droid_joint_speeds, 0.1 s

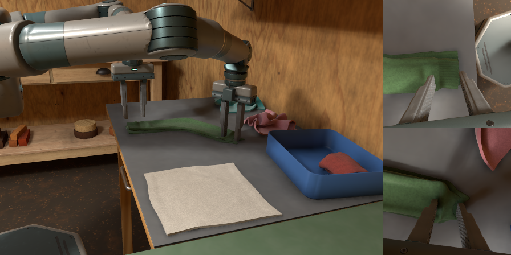R joints 105 45 -116 82 -77 76 7, 685 -369 817, 0 1 -100, 44 -90 0, 37. L joints 100 -2 -95 102 99 -81 4, 448 -149 854, 0 -2 -100, -99 16 0, 46. Torso joints 567. Base. Camera 76 -1135 1203, 48 80 -35, 86 -51 3

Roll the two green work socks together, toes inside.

[0.00, 0.00, 0.00, 0.00, 0.00, 0.00, 0.00, 0.71, 0.07, 0.53, 0.12, 0.48, 0.04, 0.04, 0.27, 0.62, 0.000, 0.000, 0.000, 0.00]
